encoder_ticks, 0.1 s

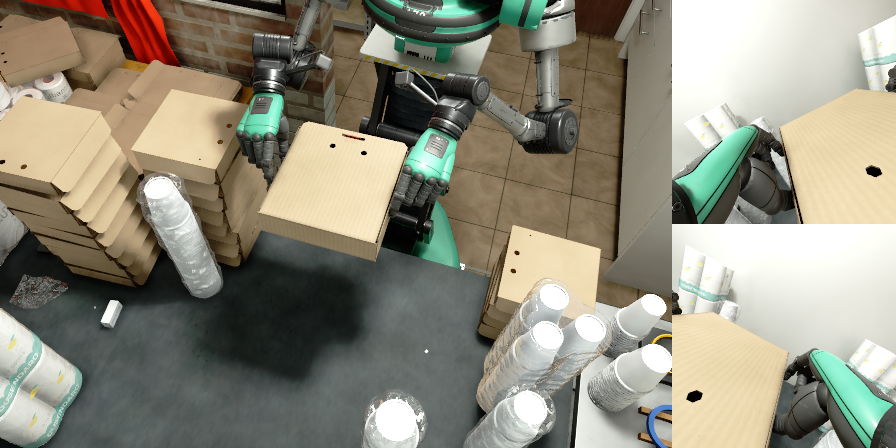R joints 25 13 -12 119 19 -78 20, 535 -113 447, 36 28 -89, 92 9 39, 33, tips 15 14 124, 15 80 125, 6 43 74, -10 40 66, -21 38 59. L joints 27 25 -23 126 12 -81 43, 514 114 446, 40 -21 -89, -92 -8 -39, 33, tips 15 -14 125, 15 -80 126, 6 -43 74, -10 -40 66, -21 -39 60. Torso joints 445. Base. Camera 1052 243 1192, -50 -23 -83, -40 92 -2
2338,2198,1911,3408,2266,1157,2276,33,15,14,124,15,80,125,6,43,74,-10,40,66,-21,38,59,2359,2333,1784,3480,2181,1126,2540,33,15,-14,125,15,-80,126,6,-43,74,-10,-40,66,-21,-39,60,445,0,0,2048

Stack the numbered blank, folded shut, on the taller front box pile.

2338,2197,1909,3408,2264,1158,2278,32,19,14,125,16,80,125,6,44,74,-10,40,65,-21,38,59,2358,2332,1783,3480,2181,1126,2541,32,19,-14,125,16,-80,126,5,-43,74,-10,-40,67,-21,-39,60,445,-5,-3,2031
